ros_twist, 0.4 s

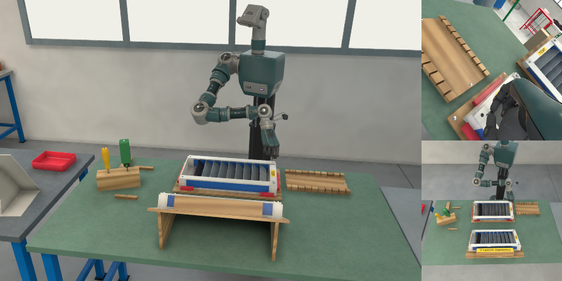R 322 213 93, -3 -2 -100, 75 66 -3, 0, tips 18 38 106, 19 59 107, 7 45 65, -10 42 58, -22 41 52. Base. Camera 1824 705 926, -79 -44 -43, -49 87 0

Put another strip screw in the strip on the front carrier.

twist: {linear: {x: 0.003, y: 0.002, z: -0.001}, angular: {x: 0.00, y: 0.00, z: 0.00}}
gripper: {position: 0.000}
thumb: {thumb_x: 0.000, thumb_y: 0.000, thumb_z: 0.000}
index: {index_x: 0.000, index_y: 0.000, index_z: 0.000}
middle: {middle_x: 0.000, middle_y: 0.000, middle_z: 0.000}
ring: {ring_x: 0.000, ring_y: 0.000, ring_z: 0.000}
little: {little_x: 0.000, little_y: 0.000, little_z: 0.000}
cmd_vel: {linear: {x: 0.000, y: 0.000}, angular: {z: 0.000}}
